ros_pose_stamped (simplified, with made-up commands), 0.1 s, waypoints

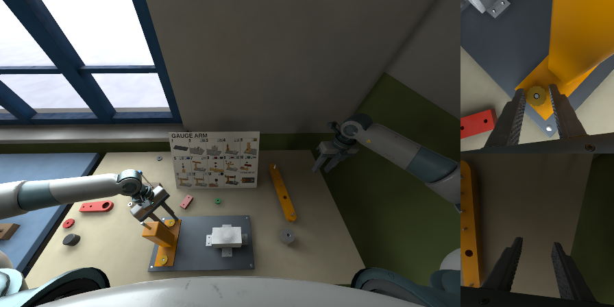R 532 -420 141, 0 0 -100, 2 -100 0, 46. L 327 256 37, -25 -33 -91, -80 60 0, 37. Base. Head 0 50. Camera 132 0 735, 64 0 -77, 0 -100 0
right_pose: {position: {x: 0.5320, y: -0.4200, z: 0.1414}, orientation: {x: 1.000, y: 0.009, z: -0.001, w: 0.001}}
right_gripper: {position: 0.0456}
left_pose: {position: {x: 0.3270, y: 0.2562, z: 0.0370}, orientation: {x: 0.438, y: -0.874, z: 0.095, w: 0.189}}
left_gripper: {position: 0.0375}
base: {forward: 0.0000, left: 0.0000, turn_left: 0.000}
head: {pan: 0.001, tilt: 0.871}

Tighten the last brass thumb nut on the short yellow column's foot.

right_pose: {position: {x: 0.5323, y: -0.4211, z: 0.1407}, orientation: {x: 1.000, y: 0.014, z: -0.001, w: 0.001}}
left_pose: {position: {x: 0.3262, y: 0.2560, z: 0.0379}, orientation: {x: 0.582, y: -0.784, z: 0.130, w: 0.172}}
base: {forward: 0.0008, left: -0.0007, turn_left: 0.000}
head: {pan: 0.000, tilt: 0.871}
